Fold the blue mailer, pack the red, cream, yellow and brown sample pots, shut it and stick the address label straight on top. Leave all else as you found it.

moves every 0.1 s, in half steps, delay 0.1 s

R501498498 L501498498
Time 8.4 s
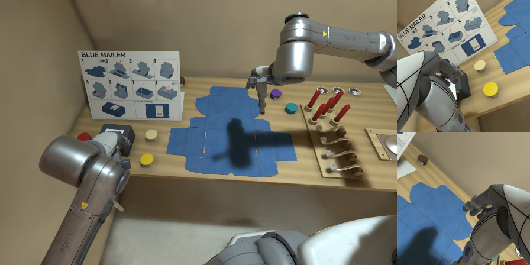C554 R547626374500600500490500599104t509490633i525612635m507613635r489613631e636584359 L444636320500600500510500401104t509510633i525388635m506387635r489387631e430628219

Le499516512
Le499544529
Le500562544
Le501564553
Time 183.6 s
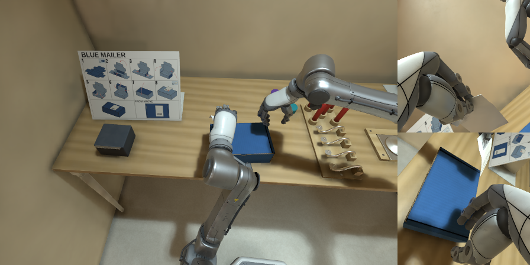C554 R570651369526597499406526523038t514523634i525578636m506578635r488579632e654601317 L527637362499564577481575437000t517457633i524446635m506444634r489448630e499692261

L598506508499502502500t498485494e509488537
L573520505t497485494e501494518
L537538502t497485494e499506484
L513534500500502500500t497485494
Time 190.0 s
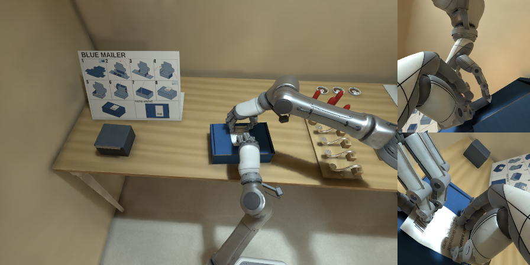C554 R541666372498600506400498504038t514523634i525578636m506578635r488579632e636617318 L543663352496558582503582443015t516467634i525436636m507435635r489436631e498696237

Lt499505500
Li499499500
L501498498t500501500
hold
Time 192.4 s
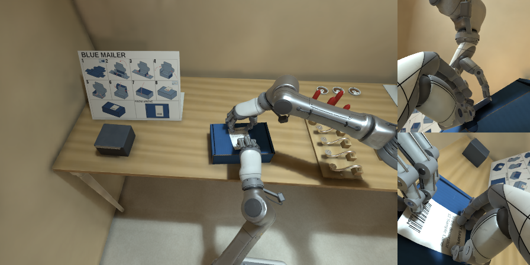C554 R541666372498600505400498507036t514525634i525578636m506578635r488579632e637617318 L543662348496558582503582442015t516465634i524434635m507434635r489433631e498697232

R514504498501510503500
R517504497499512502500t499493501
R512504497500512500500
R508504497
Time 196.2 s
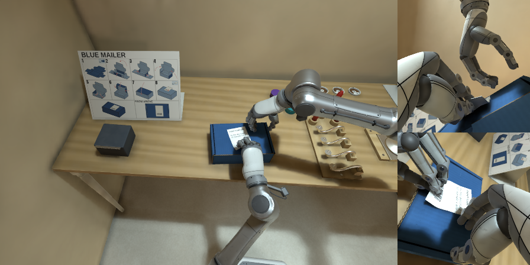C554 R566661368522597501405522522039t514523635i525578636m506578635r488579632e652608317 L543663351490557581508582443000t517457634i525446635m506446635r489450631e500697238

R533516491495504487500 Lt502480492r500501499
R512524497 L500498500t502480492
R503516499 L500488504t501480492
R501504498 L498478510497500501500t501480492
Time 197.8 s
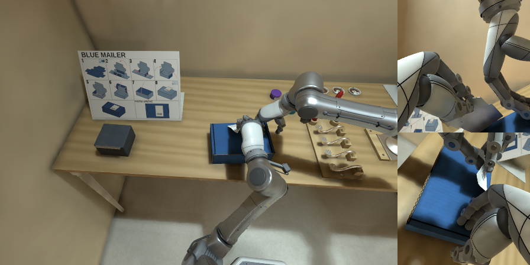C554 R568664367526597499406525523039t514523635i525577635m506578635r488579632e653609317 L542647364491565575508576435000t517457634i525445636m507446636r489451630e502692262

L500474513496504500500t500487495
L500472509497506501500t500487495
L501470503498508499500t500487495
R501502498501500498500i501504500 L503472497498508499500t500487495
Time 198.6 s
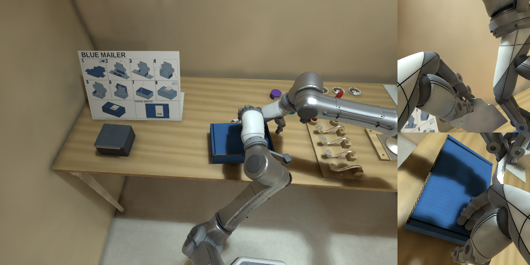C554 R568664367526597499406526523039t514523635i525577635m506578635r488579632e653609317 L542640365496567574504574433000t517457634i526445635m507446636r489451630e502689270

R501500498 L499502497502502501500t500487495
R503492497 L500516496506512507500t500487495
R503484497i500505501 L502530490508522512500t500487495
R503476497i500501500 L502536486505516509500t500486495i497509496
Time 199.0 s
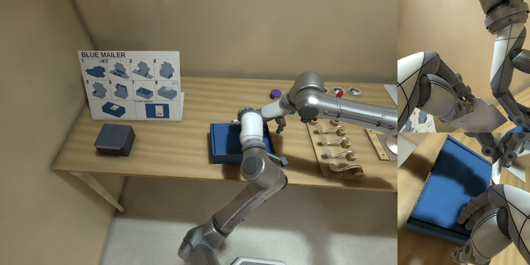C554 R569663367526596499406526523041t514523635i526581636m506578635r488579632e653608317 L543644364499565576495576435000t517457634i526445635m507446636r489451630e495689266

R503472497i499497499 L501536483503506503500t500484494i497510496m499505498
R506472501 L502534477504502500500t500486495i497509496e487512452
R506474501 L502534472506502501500t500487495
R504472500i500499500 L502534472506500501500t500487495m500504497
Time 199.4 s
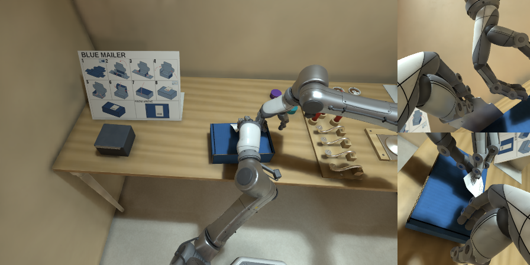C554 R570657368526596499406526523039t514523635i525579635m506578635r488579632e654605317 L543652359500562579491578438000t517457634i524445635m506446636r489451630e492692255

R506470501 L501534474506500501500t500487495
R507470503 L503534475509500500500t500487495m500504498
R505474503 L501532478509500500500t500486495i498510496
R504482500 L500518487t500484494i498511495m500505498
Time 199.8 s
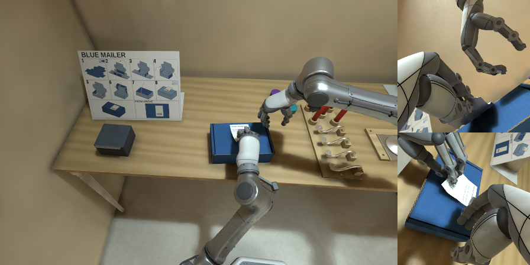C554 R571652368526596499406526523039t514523635i525578635m506578635r488579632e654602317 L543659355500558582492581443000t517457634i524445635m506446635r489451630e493695242

R503492499 Lt500483493
Lt500483494
Lt500487496i498509497m499504498
R496500498501500503500 L502498496t500488496
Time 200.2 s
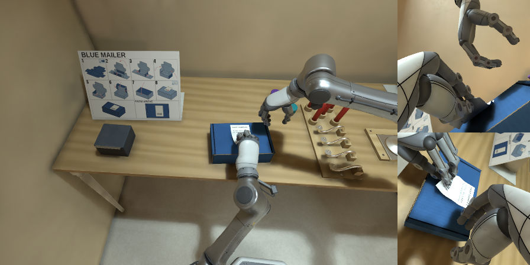C554 R571651369526596499406526523039t514523635i525578635m506578635r488579632e654601317 L543659355500557582492582443000t517457634i526445635m506446636r489451630e493695241

R472510504501494512500 L503502495t500488496
R442522511504486520500 L502506492t500487495
R429528516504482524500 L499508493t500487495
R429528516504482526500 L500508491500498500500t500487495
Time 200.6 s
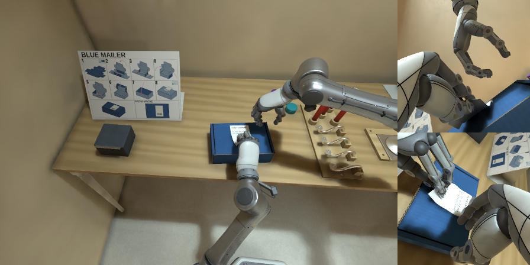C554 R560655371514599502402514515039t514523635i525578635m506578635r488579632e649607318 L543661354500557582492582443000t517457634i526446636m506446636r489451630e493695239

R430528514505484527500e455540501 L502508492t500487495
R434526514506486525500e456536500 L502506492t500487496
R459516508503490517500 L501504494t500487496
Lt500487496i497509496
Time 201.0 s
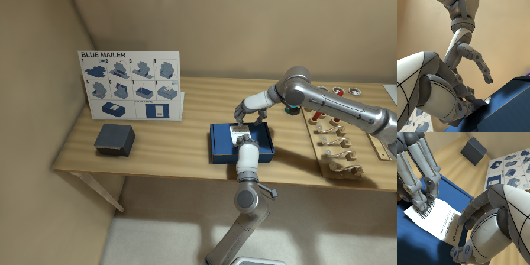C554 R546661374498600505400498505039t514523635i525578635m506578635r488579632e640614318 L543663353499557582492582443000t517457634i526446636m506445636r489451631e494696236

Lt500487495
Lt500487495
R501498498 Lt500487495
Lt500487495
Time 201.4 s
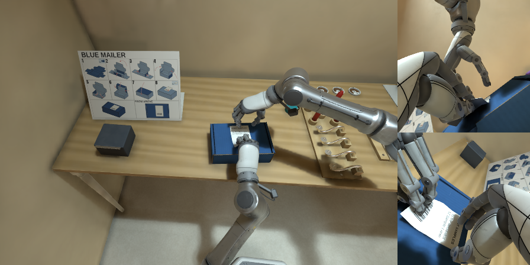C554 R546661374497600505400497505039t514523635i525578635m506578635r488579632e640615318 L543663353499557582492582443000t517457634i525446635m506446636r489451631e494696236

L500498496t499487495
Lt499487495
Lt499487495
Lt499487495
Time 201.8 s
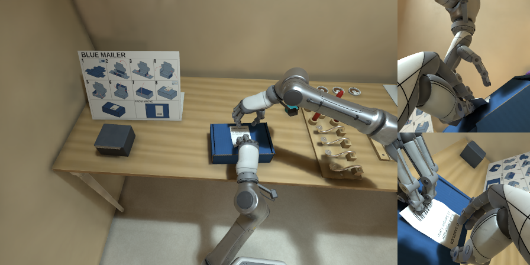C554 R546661374497600505400497505039t514523635i525578635m506578635r488579632e640615318 L543663352499557582492582443000t517457634i525446635m506446636r489451631e494696236

Lt499487495r500501499
Lt499487496
R493502497 Lt499487496
R479510497 Lt499487495
R473516496 Lt499487495
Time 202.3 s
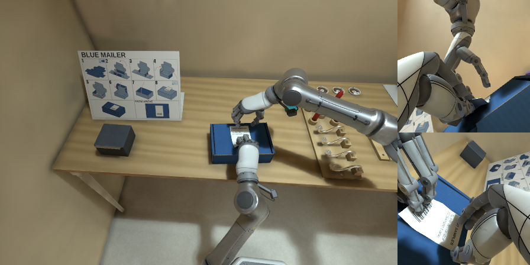C554 R544662374497600505400497505039t514523635i525578635m506578635r488579632e638615318 L543663352499557582492582443000t517457634i525446635m506446636r489451630e494696236

R478518496 Lt499487495
R488520497 Lt499487495m500503498
R496520498 Lt499487495
R501516494 Lt499487495
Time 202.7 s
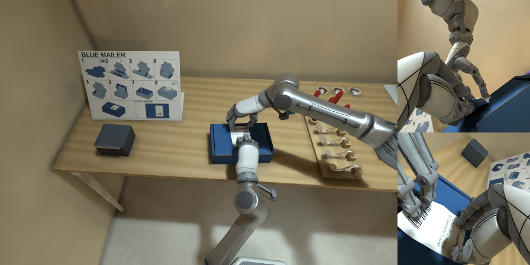C554 R541665374497600505400497505040t514522635i525578635m506578635r488579632e635617318 L543663352499557582492582443000t517458634i525446635m506446635r489451630e494696236

R502516486 Lt499486495r500499500
R502516477t500501499 Lt499484494i497511495m500504498r501500500
R502514472 Lt499488496i498509496m500503499
R502514472 Lt499488496
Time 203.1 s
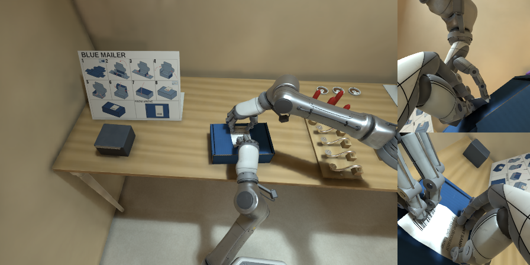C554 R541666370498600506400498504038t514523633i525578635m506578635r488579632e637618318 L543663352499557582492582443000t517458634i525446635m506446635r489450630e494696236

R504512473 Lt499488496r499501500
R504512478t500504500i500498500m500499500 Lt499487496
Rt500508500i500496500m500498500 Lt499487496
Rt500508499i500495500 Lt499487496r500502499
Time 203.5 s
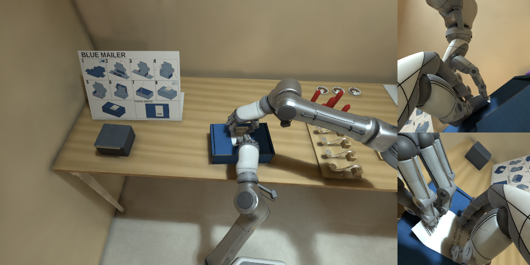C554 R541666368497600506400497505036t514525633i524577635m506577635r488579632e640619317 L543663352499557582492582443000t517458634i525446635m506446635r488450631e494696236

Rt500507499 Lt499487496
Rt500505500i500498500 Lt499487495r501503499
Rt500501500i501500500m500501500 L502496501t499493498i499504498m500501499r500501499
Rt499499500i501501500 L502494501t500500499i500501500m500501500r499500500
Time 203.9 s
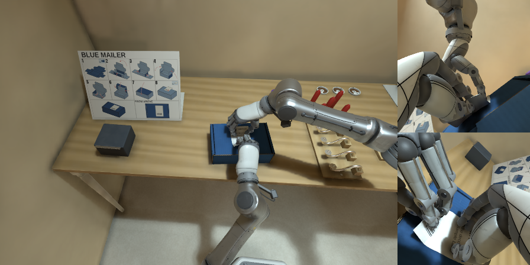C554 R541666368497600506400497505032t515528633i524575635m506576635r488579632e640619317 L543662352499557582492582443000t517458634i525446635m506446635r489450631e494696236

L501494503t500501500i500499500m500499500r499499500
Rt499498500m500501500 L501492503r500499500
Rt499498501i500502500 L500492500t500501500i500498500m500498500r500498500
Rt499497501 Lm500498500r500498500
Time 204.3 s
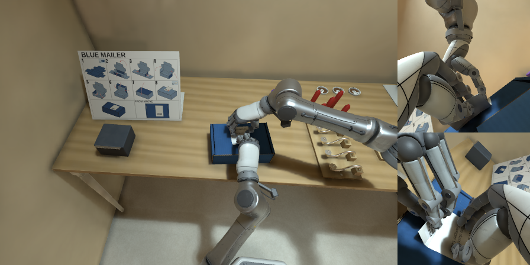C554 R541666368497600505400497505033t515528633i524576635m506577635r488579632e640619317 L543662353499557582492582443000t516461635i525445635m506445635r488449631e494696238

Lt500503499i500495500m500494500r500494500
Lt499506499i500490500m500489500r500489501
Lm500491500r501492500
Rt499498501 Lt500503499r501491500
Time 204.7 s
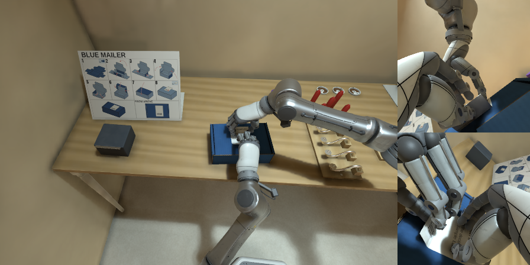C554 R541666368498600506400498505034t515528633i524577635m506577635r488579632e639619317 L543661353499557582492582443018t515469634i525435635m506434635r488439631e494696238

Rt499495501m500501500
Rt499494501 L499498493t500500499i499499500
Rt499493502 L499498482e493498490
Rt499493502 L498496475t500498499e494498484
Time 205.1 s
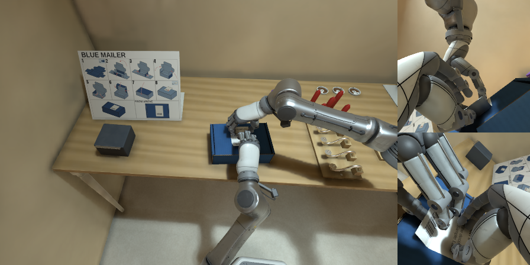C554 R541666367498600505400498505035t515527633i524577635m506578635r488579632e639619317 L543662352499557582492582443021t515471634i525434635m506434635r489434631e494696237

Rt499493502 L498494471t501496499e496500480
Rt499492502 L501494474t501495499e498500486
Rt498491502 Lt501494499
Rt498491501 Lt501494499
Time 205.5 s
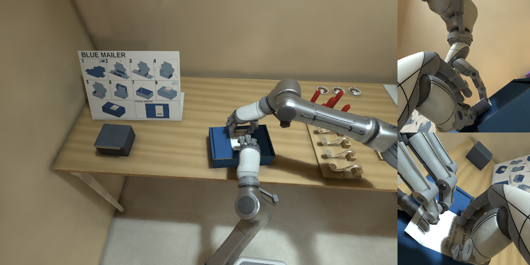C554 R540666367498600505400498505036t514526634i524577635m506578635r488579632e639618317 L543662348499557582492582443020t515470634i524434635m506434635r489434631e493696233

L501496494t501493499
Rt498491501
Rt498490501 Lt500500499i500495500m500494500r500494500
L503496497t499506499i500491500m500491500r500490500
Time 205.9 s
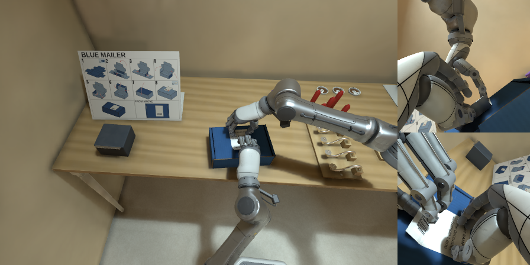C554 R540666367498600505400498505037t514525634i524577635m506578635r488579632e639619317 L543661348499557582492582443022t515469634i524431635m506431635r489431631e493696233

L503496499t498511499i500489500m500489500r500489500
Rt498489501 L502496501t498513499i500491500m500491500r500491500
L501496503t498512500
L501496503t498510500
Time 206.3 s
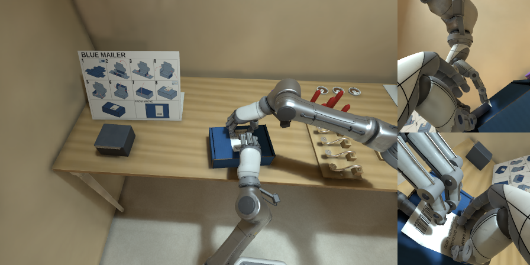C554 R540666367498600505400498505036t514525634i524577635m506578635r488579632e639619317 L543661349499557582492582443043t514480633i524421635m506421635r489420631e494696234

Rt498488501 L501496503
L501496503t499505500
Rt498487501 L501496503
L501496503t500502501
